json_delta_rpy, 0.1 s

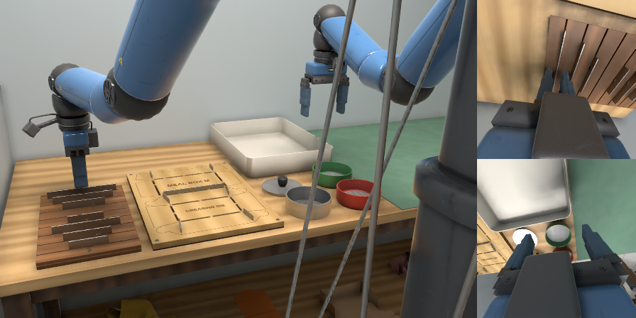R 613 -211 152, 0 0 -100, 0 -100 0, 94. L 605 400 36, 0 0 -100, -100 -2 0, 18. Base. Camera -406 377 446, 88 -31 -35, -33 -94 1

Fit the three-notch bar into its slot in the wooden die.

{"left": {"position": {"x": 0.4, "y": 0.2, "z": -3.6}}}
